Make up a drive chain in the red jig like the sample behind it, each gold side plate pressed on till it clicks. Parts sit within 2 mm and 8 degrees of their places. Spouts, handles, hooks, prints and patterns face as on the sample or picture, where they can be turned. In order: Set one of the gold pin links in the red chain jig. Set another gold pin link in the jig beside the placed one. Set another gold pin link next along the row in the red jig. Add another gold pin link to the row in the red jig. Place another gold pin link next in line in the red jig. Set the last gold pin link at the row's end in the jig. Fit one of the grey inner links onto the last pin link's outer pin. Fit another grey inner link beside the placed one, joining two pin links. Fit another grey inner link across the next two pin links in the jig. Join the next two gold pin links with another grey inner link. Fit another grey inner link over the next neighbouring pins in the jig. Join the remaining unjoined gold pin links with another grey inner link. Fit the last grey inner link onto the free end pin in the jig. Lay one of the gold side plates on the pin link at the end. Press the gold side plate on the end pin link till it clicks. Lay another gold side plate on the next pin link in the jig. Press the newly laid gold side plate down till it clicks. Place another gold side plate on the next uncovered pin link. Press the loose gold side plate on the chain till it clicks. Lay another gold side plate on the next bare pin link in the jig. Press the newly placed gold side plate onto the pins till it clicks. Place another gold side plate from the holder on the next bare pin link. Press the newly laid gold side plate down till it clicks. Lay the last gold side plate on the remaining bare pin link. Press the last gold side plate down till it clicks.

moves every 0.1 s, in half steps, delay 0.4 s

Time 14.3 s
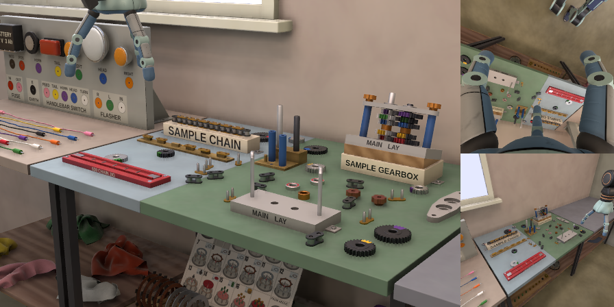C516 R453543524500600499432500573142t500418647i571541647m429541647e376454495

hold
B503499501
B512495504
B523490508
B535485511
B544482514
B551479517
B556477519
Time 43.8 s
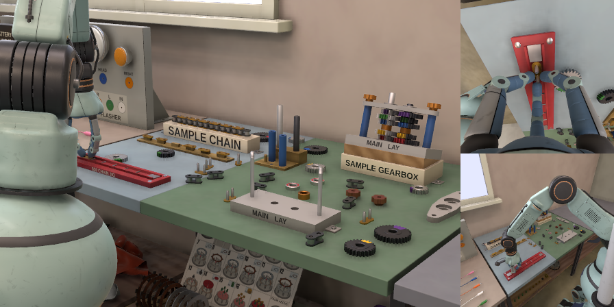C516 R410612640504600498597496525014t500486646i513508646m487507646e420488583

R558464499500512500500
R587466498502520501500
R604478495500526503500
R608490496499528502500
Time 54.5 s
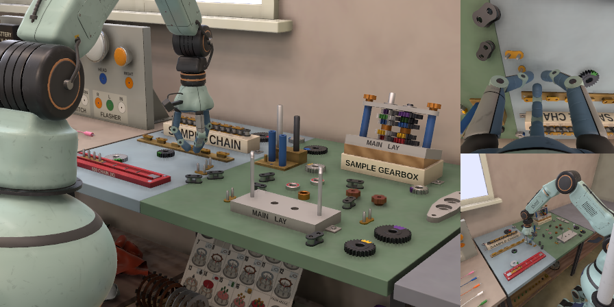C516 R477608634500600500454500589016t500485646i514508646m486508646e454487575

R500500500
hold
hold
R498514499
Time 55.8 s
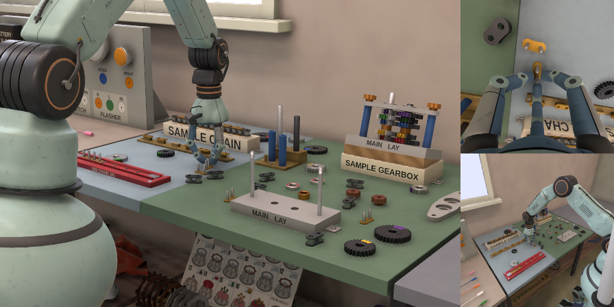C516 R484615634500600500442500582016t500485646i514508646m486508646e458492577

Rt500504500i496498500
Rt500504500i496497500m504498500
Rt500504500i496498500m504498500
Rt500504500i496497500m504498500
Rt500501500i498499499m502499499
Rt500504498i493496496m506496496
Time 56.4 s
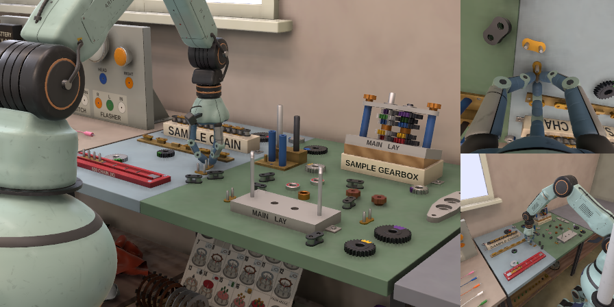C516 R484615634500600500442500582008t500488646i510506647m489506646e458492577

Rt500508495i489494492m511493492
Rt500509495i488493492m512493492
R500492500
R497478500
R482464497500512500500
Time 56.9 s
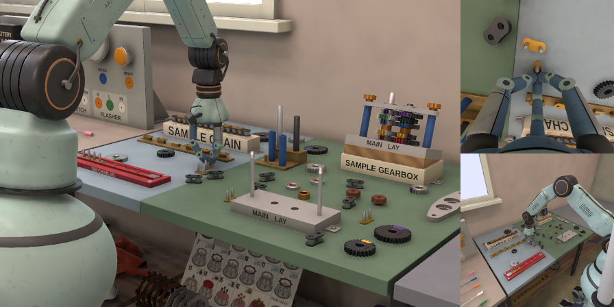C516 R484615634500600500442500582003t500491647i508505647m491505647e458492577

R459456494500534500500
R442456494500554500500
R430470493500566500500
R425484494499570502500
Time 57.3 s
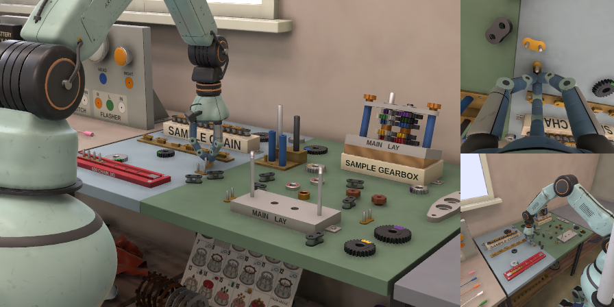C516 R484613634500600500442500582001t500492646i507504646m492505646e458491576

R422490494499572502500
R423494492499572502500
R423496492500572503500
R422496491500574503500
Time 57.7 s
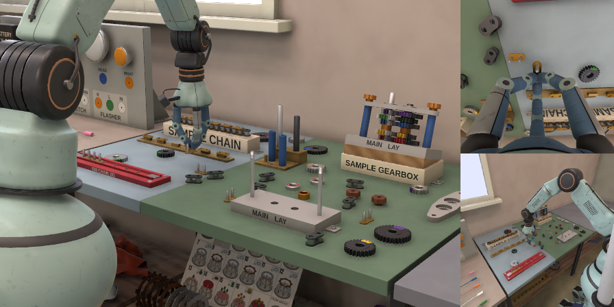C516 R473604632501600500475500597001t500492646i507504646m492505646e451483573

R423496492500574500500
R423496492500572500500
R422498491499574502500
R423506492500570503500
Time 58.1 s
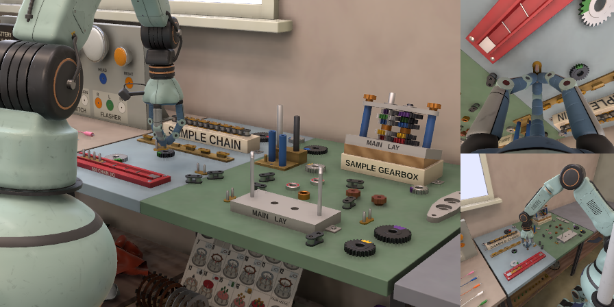C516 R456603631500600500529500596001t500492646i507504646m492505646e443479571

R426516492500566503500
R440524493499550502500
R465528496500524500500
R486524499
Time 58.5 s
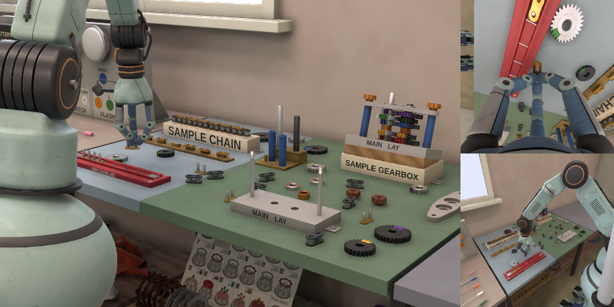C516 R439602629501600500575500566001t500492646i507504646m492505646e436476570

R497512500
hold
hold
R500500500
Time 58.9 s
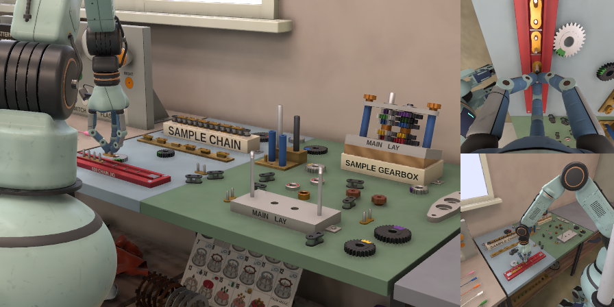C516 R426607627500600500593500536001t500492646i507504646m492505646e430477573

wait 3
R500508500500502500500
R500514500499504502500t500509495i489494494m510493494
R500516500
R500514500
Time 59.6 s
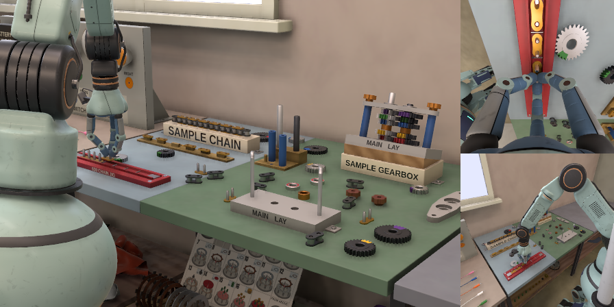C516 R426608627500600500593500536001t500492646i507504646m492505646e430478574

hold
hold
hold
hold
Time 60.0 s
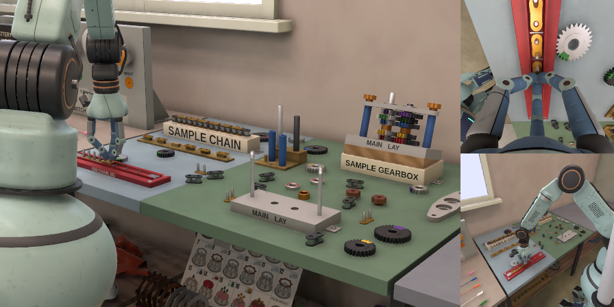C516 R426611627500600499594501534001t500492646i507504646m492504646e431480575

hold
Rt500504498i494497497m506497497
Rt500499500i499500500m501500500
Rt500498500i502501500m498501500
Rt500496500i504502500m496502500
